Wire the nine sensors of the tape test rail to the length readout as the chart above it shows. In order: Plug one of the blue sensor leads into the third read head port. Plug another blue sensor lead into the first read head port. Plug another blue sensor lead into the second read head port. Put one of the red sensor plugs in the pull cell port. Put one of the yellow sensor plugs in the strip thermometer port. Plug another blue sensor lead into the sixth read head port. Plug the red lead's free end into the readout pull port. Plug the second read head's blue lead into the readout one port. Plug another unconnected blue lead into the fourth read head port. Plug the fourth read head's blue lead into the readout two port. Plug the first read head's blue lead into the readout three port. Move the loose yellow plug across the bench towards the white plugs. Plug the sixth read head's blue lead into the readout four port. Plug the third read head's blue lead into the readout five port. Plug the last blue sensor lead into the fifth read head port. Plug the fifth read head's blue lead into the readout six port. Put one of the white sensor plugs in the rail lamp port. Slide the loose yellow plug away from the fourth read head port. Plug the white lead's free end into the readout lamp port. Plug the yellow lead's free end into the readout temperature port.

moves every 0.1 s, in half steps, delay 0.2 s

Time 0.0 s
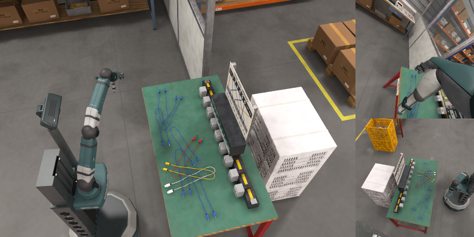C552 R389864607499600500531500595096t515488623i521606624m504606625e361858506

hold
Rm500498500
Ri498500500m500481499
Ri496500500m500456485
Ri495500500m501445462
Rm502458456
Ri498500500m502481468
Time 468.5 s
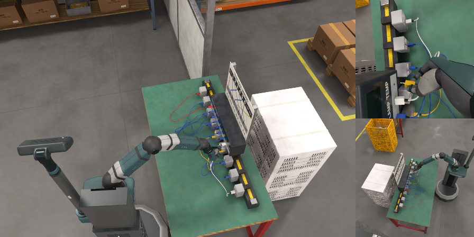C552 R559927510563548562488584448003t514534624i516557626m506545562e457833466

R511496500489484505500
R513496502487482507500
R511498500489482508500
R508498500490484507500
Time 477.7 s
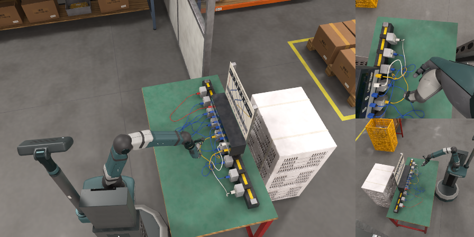C552 R525894496545560565494575435030t515516624i515578625m506544574e424807451

done
